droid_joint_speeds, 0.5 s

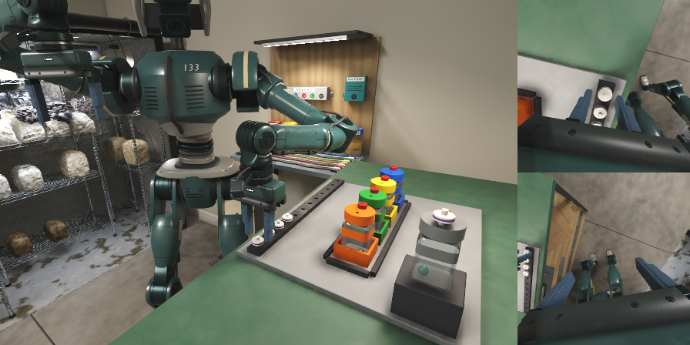R joints 114 37 -88 106 -67 100 -108, 398 -124 316, 0 0 -100, 0 -100 0, 110. L joints 47 51 -51 108 -114 99 13, 432 256 60, 1 0 -100, -55 -84 0, 41. Torso joints 441. Base. Camera 973 294 390, -94 -6 -34, -5 100 -3

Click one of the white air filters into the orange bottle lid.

[0.00, 0.00, 0.00, 0.00, 0.00, 0.00, 0.00, 0.00, -0.05, -0.01, -0.03, -0.03, -0.05, -0.07, -0.01, 0.62, 0.000, 0.000, 0.000, 0.000]
